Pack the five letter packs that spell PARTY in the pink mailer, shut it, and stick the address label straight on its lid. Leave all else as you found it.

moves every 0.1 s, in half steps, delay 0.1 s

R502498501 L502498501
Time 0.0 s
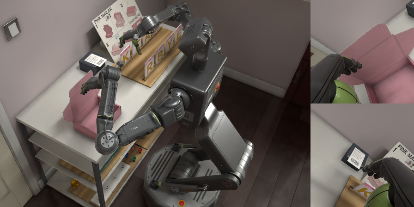C548 R475796611500600500412500548096t515488623i521606624m504606625r487607622l472604602e543766657 L438800529500600500589500454096t515512623i521394624m504394625r487393622l472396602e460784449

R502492501 L502492501
R502478501e500482500 L502478501e500482500
R502466499e500466500 L502466499e501466498
R502464499e500464500 L502462499e502462499
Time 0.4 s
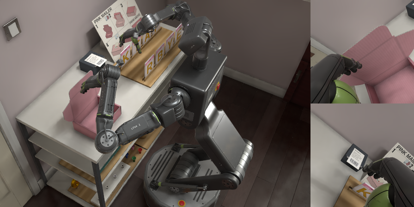C548 R475792611500600500412500548096t515488623i521606624m504606625r487607622l472604602e543762657 L438795529500600500589501454096t515512623i521394624m504394625r487393622l472396602e460780449

R504476499e500476500 L504476499e500476500
L504488501
hold
hold
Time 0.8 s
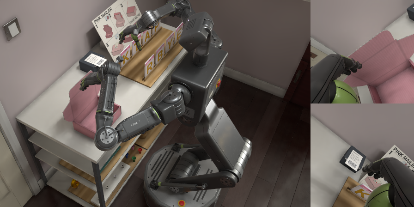C548 R475789610501600500412500548096t515488623i521606624m504606625r487607622l472604602e543759657 L439793529500600500589500454096t515512623i521394624m504394625r487393622l472396602e460777449

hold
hold
R502498501 B499500502
L502498501 B494498511
B486495526
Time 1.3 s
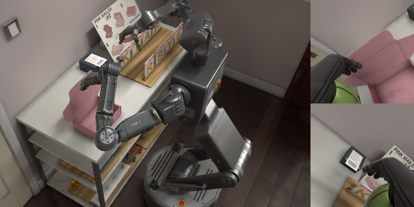C548 R474789609501600500411501546096t515488623i521606624m504606625r487607622l472604602e542758657 L439793528500600500589500455096t515512623i521394624m504394625r487393622l472396602e462777447

B478491542
B472488554
B467486563
B464485568
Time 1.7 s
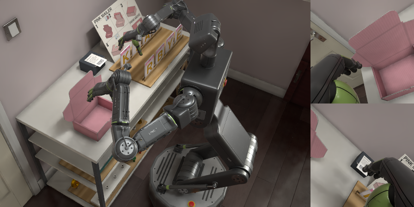C548 R477789594500600500405500532096t515488623i521606624m504606625r487607622l472604602e536758652 L455793508500600500595500469096t515512623i521394624m504394625r487393622l472396602e489777432

B463485571
B464485570
B467486566
B471487557
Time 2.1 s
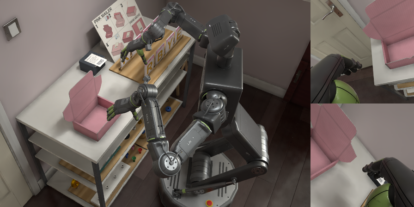C548 R483789574500600500401500512096t515488623i521606624m504606625r487607622l472604602e529759643 L480793485499600500599501490096t515512623i521394624m504394625r487393622l472396602e529777418

B476490546
B483493533
B491497517
hold
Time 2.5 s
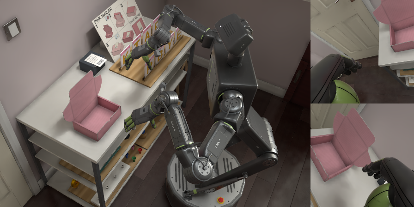C548 R489789565500600500400500501096t515488623i521606624m504606625r487607622l472604602e526759638 L494792476499600500600501500096t515512623i521394624m504394625r487393622l472396602e550777415

hold
hold
hold
hold
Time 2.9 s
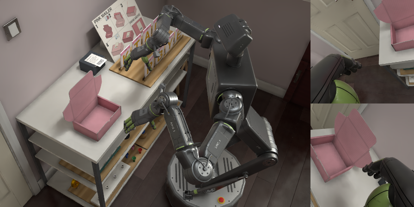C548 R487789565501600500400501501096t515488623i521606624m504606625r487607622l472604602e526759638 L493793476500600500600500500096t515512623i521394624m504394625r487393622l472396602e550777415

hold
hold
hold
hold
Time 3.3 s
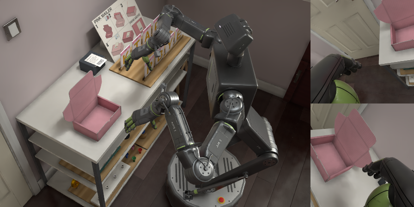C548 R488789565500600500400500501096t515488623i521606624m504606625r487607622l472604602e526758638 L493793476500600500600500500096t515512623i521394624m504394625r487393622l472396602e550777415

hold
R504484501t500511501i500489501m500488500r500488500l500491504 L499494477500516500500t500496501i500505501m500505500r500505500l500503502
R504470501 L496492451500532500500t500490501i500510501m500511500r500511500l500508504
R504476499t500513501i500487501m500488500r500489500l500493504 L496492438500536500500t500489501i500507501m500512500r500512500l500509505
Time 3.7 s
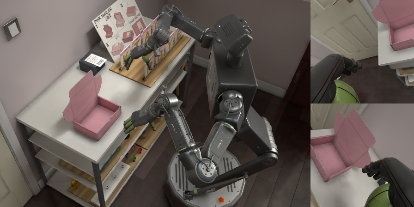C548 R488786565500600500400500501085t515496624i521596626m504597625r488597622l472597606e526757638 L493792471500600500599500488094t515508624i521400625m504399625r488398622l472399604e556777411

Rt500512500i500489500m500488500r500489500l501494503 L493492439502536501500t500489500i500510500m500512500r500512500l501508504
Rt500512500i500489500m500488500r500488500l501483503 L491494441502538501500t500496500i500502500m500501500r500506500
Rt500512500i500490500m500488500r500489500l501482502 L490494443499538502500t500486501i500509501m500503500r500505500l500505502
Rt500511500i500489500m500488500r500488500l500488501 L492492443498536501500t500490500i500507500m500510500r500509500l500506502
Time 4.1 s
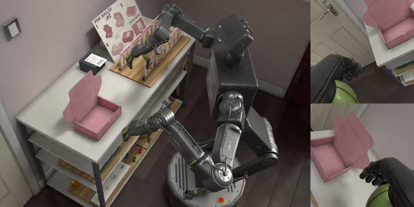C548 R488785565500600500400500501058t515510624i521584626m504584625r488584622l473581610e526757637 L491791457500600500592500461075t515497625i521407626m504407625r488409622l473408608e568775407

Rt500511500i500489500m500489500r500489500 L494492444500536500500t500489500i500510500m500512500r500511500l500512501
Rt500502500i500498500m500499500r500494500l500499500 L495492442500538500500t500492499i500508499m500512500r500512500l500511500
Rt501514498i500493499m500496499r500496500l500496500 L494492446499536502500t500492500i500510500m500510500r500505500l500508499
Rt500503500i500497500m500498500r500498500 L497494468499522502500t500498500i500505500m500505500r500505500l500502499
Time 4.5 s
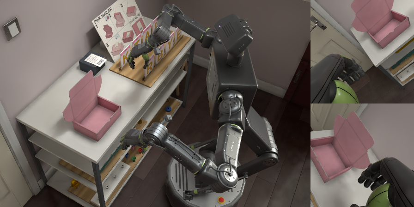C548 R488785565500600500400500501042t515519624i521576626m504576625r488575622l473577609e526757637 L489790445500600501578501438049t515484624i521419625m504421625r488422622l473421609e570775406

Rt501511498i500491499m500494499l500498500 L500498492t500498500i500505500m500504500r500503500l500502500
Rt499497500i500500501m500498500 Lt500498500r500503500
Rt500497500i500501500 L503498503498500499500t501486498i500508499m500504499
Rt499495501 Lt500495499i500503499m500502499
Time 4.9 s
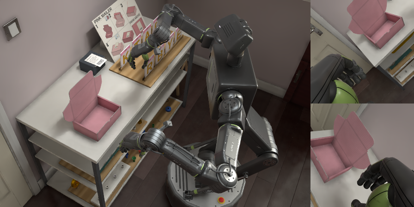C548 R488785565500600500400500501032t515524624i521571626m504572625r488573622l473575609e526757638 L489790443500600500576500435039t515480624i521425625m504425625r488425622l473423609e570775406

Lt500501500i500501500m499500500
Lm500499501
L501496502
R503496503
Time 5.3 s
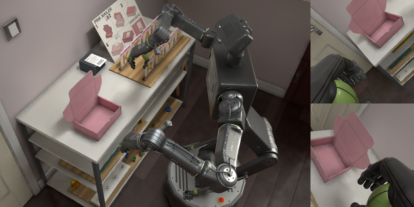C548 R488785565500600500400500501035t515521624i521572625m504572625r488573622l473575609e526757637 L489790443500600500576500435039t515480624i521426625m504426625r488425622l473423609e570775406

R503496505
hold
hold
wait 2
R504502501497500497500
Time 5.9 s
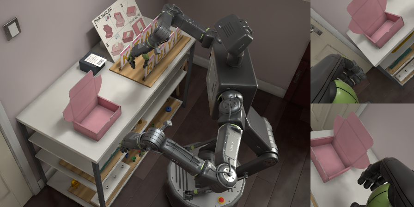C548 R488785565500600500400500501035t515521624i521572625m504572625r488573622l473575609e526757638 L489790443500600500576500435039t515480624i521426625m504426626r488425622l473423609e569775406

R506508500494500494500
R509514497488502490500
R512518495482502484500e507514512
R517524493475504478500e511516518
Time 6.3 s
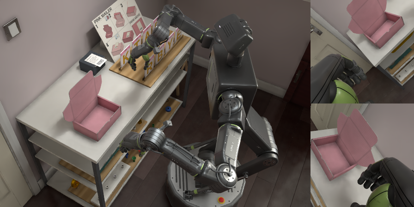C548 R490788564509599492400509502035t515521624i521572625m504572625r488573622l473575609e527759639 L489790443500600500576500435039t515480624i521426625m504426626r488425622l473423609e569775406

R519526491470506474500e513524521
R522526488465508471500e516528524
R525524487460510467500e519534527
R525520487455514463500e523536528
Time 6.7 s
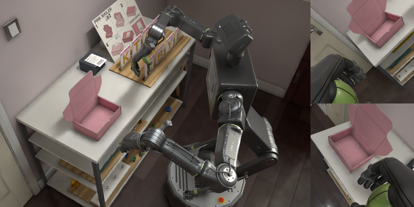C548 R495794560529590467405531502035t515521624i521572625m504572625r488573622l473575609e531765645 L489790443500600500576500435039t515480624i521426625m504426626r488425622l473423609e569775406

R524510484450518460500e527536529
R521502486446522456500e532536533
R514492490442528451500e539536537
R502480499437536447500e542536534
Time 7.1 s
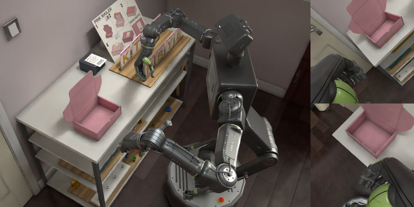C548 R500794555545556430421562499035t515521624i521572625m504572625r488573622l473575609e537773652 L489790443500600500576500435039t515480624i521426625m504426626r488425622l473423609e569775406

R487472509435542447500e546536533
R472466523433548444500e554534535
R454462542432554442500e557524534
R436464566431560439500
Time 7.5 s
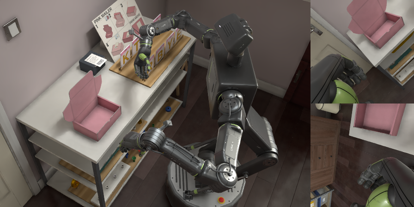C548 R492785558524496403451586484035t515521624i521572625m504572625r488573622l473575609e549780660 L489790443500600500576500435039t515480624i521426625m504426626r488425622l473423609e570775406

R422472591431566439500
R411486621431574437500
R408504650434578436500e569500527
R412524678436582436500e570490525
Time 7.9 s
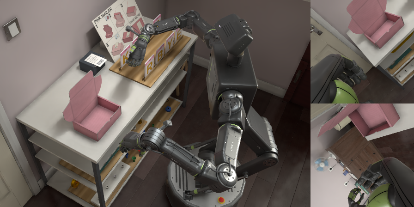C548 R471780584460452422478588458035t515521624i521572625m504572625r488573622l473575609e564782666 L489790443500600500576500435039t515480624i521426625m504426626r488425622l473423609e569775406

R427546704437586439500e569488521
R449566723438590441500e568480519
R478578738442594443500
R500572747442596449500
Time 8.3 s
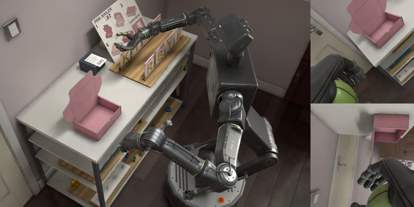C548 R456794634407463491478572434035t515521624i521572625m504572625r488573622l473575609e578778671 L489790443500600500576500435039t515480624i521426625m504426626r488425622l473423609e569775406

R513540751440598463500
R525506748436598478500
R542486739432598490500
R562482715430594497500
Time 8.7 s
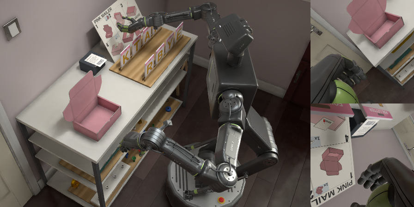C548 R462800691425497566440547435035t515521624i521572625m504572625r488573622l473575609e585772672 L489790444500600500576500435039t515480624i521426625m504426626r488425622l473423609e569775406

R581488686428590503500
R595494654429584507500
R600500625428578509500
R598504597429572512500
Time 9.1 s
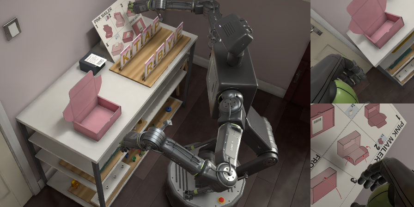C548 R483801728477540589407517468035t515521624i521572625m504572625r488573622l473575609e587769672 L489790444500600500576500435039t515480624i521426625m504426626r488425622l473423609e569775406

R594506568433564515500
R587504545435558516500
R577502528438552517500
R567500514441546515500
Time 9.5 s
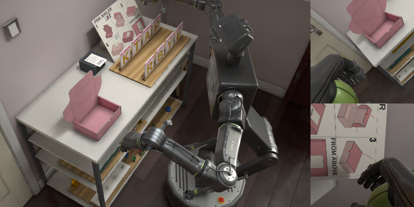C548 R503804739506579562400500509035t515521624i521572625m504572625r488573622l473575609e589767672 L489790444500600500576500435039t515480624i521426625m504426626r488425622l473423609e569775406

R557498505445540517500
R545494495451534516500
R538490491458528514500
R531488488462524514500
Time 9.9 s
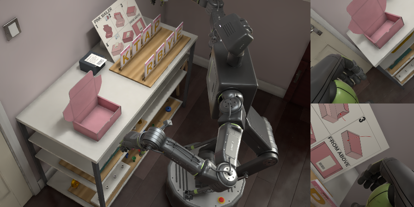C548 R514804738507596526407497536035t515521624i521572625m504572625r488573622l473575609e591765672 L489790444500600500576500435039t515480624i521426625m504426626r488425622l473423609e569775406

R524488489467520511500
R518488489472514508500
R513490491479510508500
R509492492486508506500
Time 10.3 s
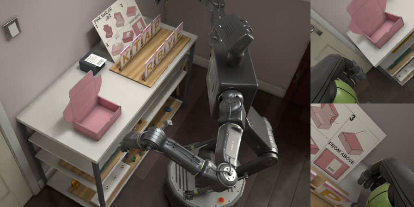C548 R518802735501600504412499547035t515521624i521572625m504572625r488573622l473575609e592765672 L489790444500600500576500435039t515480624i521426625m504426626r488425622l473423609e569775406

R506492495493504504500
R503494497498502501500
hold
hold
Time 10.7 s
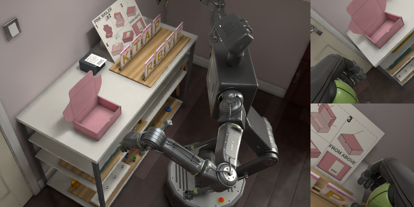C548 R518802735500600500413500549035t515521624i521572625m504572625r488573622l473575609e592764672 L489790444500600500576500435039t515480624i521426625m504426626r488425622l473423609e569775406

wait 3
R499498496
hold
R501496496
hold
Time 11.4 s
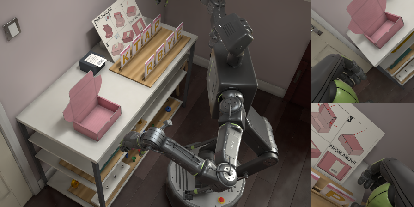C548 R518802734500600500413500549035t515521624i521572625m504572625r488573622l473575609e593764672 L489790444500600500576500435039t515480624i521426625m504426626r488425622l473423609e569775406

hold
R488532505
R475566513
R470580516498500499500
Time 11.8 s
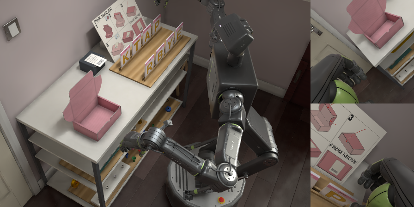C548 R516809736500600500413500549035t515521624i521572625m504572625r488573622l473575609e589767672 L489790444500600500576500435039t515480624i521426625m504426626r488425622l473423609e569775406

R472572517
R483544509
R496512501
hold
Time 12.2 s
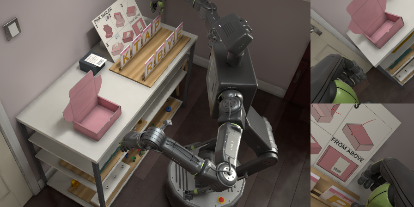C548 R511820738500600499413501549035t515521624i521572625m504572625r488573622l473575609e583772672 L489790444500600500576500435039t515480624i521426625m504426626r488425622l473423609e569775406

hold
hold
hold
R500526500t500502500i500499500r500495500l500495500
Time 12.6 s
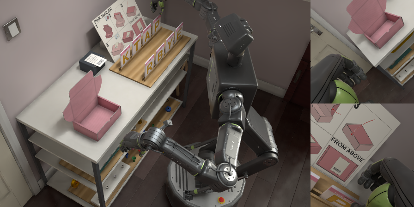C548 R512819738500600499413500549035t515521624i521572625m504572625r488573622l473575609e583772672 L489790444500600500576500435039t515480624i521426625m504426626r488425622l473423609e569775406

R502552501502498501500t501507499i500497499m500499500r500494500l500494500
R502564501t500505500i500495500m500496500l500496500
R502556501t500504500r500494500l500495500
R500538500t500502500i500497500m500496500r500495500l500495500
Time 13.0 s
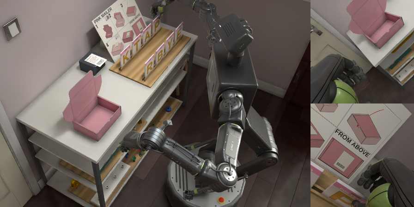C548 R512832738500600500412500548027t515527624i521568625m504569625r488567622l472569609e582775671 L489790444500600500576500435039t515480624i521426625m504426626r488425622l473423609e569775406

R501514498t500503500i500495500m500496500r500494500l500495500
R501502498t500503500m500496500r500494500l500494500
Rt500503500i500496500m500496500r500494500l500494500
R501498498t500503500i500495500m500496500r500494500l500494500
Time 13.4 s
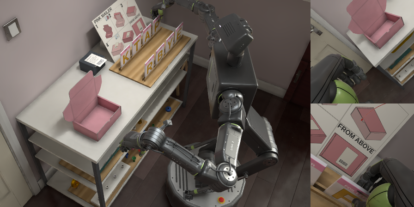C548 R512834738500600500412500548019t515530624i521563625m504564625r488559622l472562609e581776671 L489790444500600500576500435039t515480624i521426625m504426626r488425622l473423609e569775406

R501500498t500503500m500496500r500494500l500494500
Rt500503500i500495500m500496500r500494500l500494500
R502500499t500504500i500495500m500496500l500494500
Rt500504500i500495500m500496500
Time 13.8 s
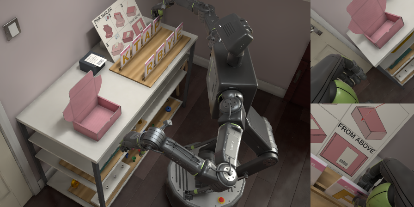C548 R512835738500600500412500548012t515532624i521558625m504560625r487553622l472555610e581776671 L489790444500600500576500435039t515480624i521426625m504426626r488425622l473423609e569775406

R501496498t499499500i500495500m500496500
R501494498i500495500m500496500
R501488498i500496500m500495500
R503456497m500495500
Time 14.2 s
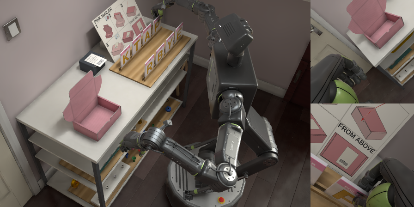C548 R512834738500600500412500548007t515531624i521552626m504555625r487552622l472552610e581776671 L489790444500600500576500435039t515480624i521426625m504426626r488425622l473423609e569775406

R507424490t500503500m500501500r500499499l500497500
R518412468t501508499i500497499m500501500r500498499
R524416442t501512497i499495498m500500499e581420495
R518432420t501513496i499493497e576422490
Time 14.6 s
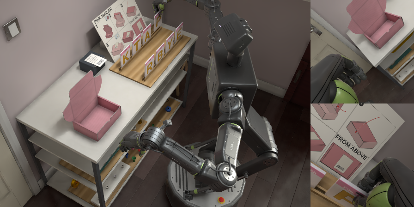C548 R515818732500600501412500548004t515534624i521552626m504554625r487551621l472550610e593763672 L489790444500600500576500435039t515480624i521426625m504426626r488425622l473423609e569775406

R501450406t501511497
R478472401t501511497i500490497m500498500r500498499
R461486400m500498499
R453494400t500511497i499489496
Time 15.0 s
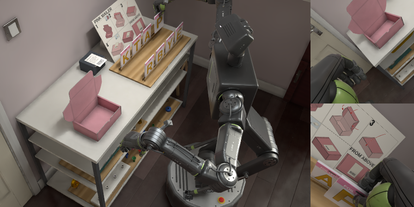C548 R511811711500600501412499548000t516539623i521549625m504552625r487550621l472550610e601752669 L489790444500600500576500435039t515480624i521426625m504426626r488425622l473423609e569775406

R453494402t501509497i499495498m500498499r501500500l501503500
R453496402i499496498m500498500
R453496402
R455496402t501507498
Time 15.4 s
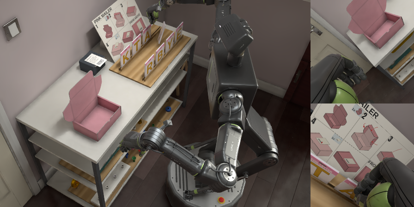C548 R501810690500600501412499548000t515541623i521550625m504550624r488550621l473552610e598752670 L489790444500600500576500435039t515480624i521426625m504426626r488425622l473423609e569775406

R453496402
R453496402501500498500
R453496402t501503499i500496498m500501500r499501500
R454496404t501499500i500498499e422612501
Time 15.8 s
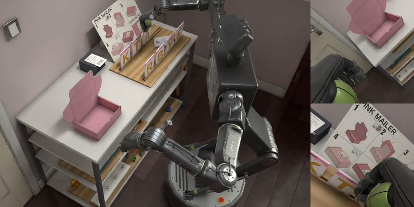C548 R491809668500600501412500548000t515541623i521550625m504550624r488550621l473553610e587768672 L489790444500600500576500435039t515480624i521426625m504426626r488425622l473423609e569775406

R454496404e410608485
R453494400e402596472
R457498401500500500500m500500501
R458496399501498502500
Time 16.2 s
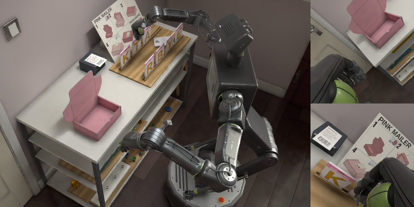C548 R482809650500600500413499548000t515539623i521550625m504551624r487551621l473553610e572784669 L489790444500600500576500435039t515480624i521426625m504426626r488425622l473423609e569775406

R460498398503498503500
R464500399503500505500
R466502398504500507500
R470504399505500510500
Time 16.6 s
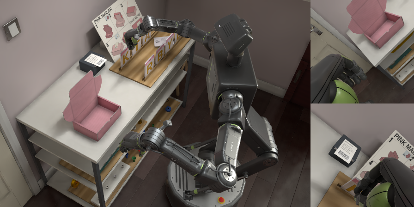C548 R472809625496600503413495548000t515539623i521550625m504551625r487551621l473553610e549796655 L489790443500600500576500435039t515480624i521426625m504426626r488425622l473423609e569775406

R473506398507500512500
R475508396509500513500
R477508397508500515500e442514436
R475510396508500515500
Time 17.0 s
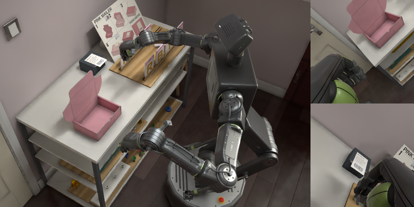C548 R466811602486599509414483548000t515539623i521550625m504551625r487551621l473553610e535801641 L489790443500600500576500435039t515480624i521426625m504426626r488425622l473423609e570775406

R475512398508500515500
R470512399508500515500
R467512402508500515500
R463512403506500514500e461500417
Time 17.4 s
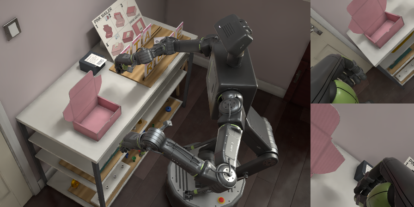C548 R459814579475596515416471546000t515539623i521550625m504551625r487551621l473553610e525803623 L489790443500600500576500435039t515480624i521426625m504426626r488425622l473423609e569775406

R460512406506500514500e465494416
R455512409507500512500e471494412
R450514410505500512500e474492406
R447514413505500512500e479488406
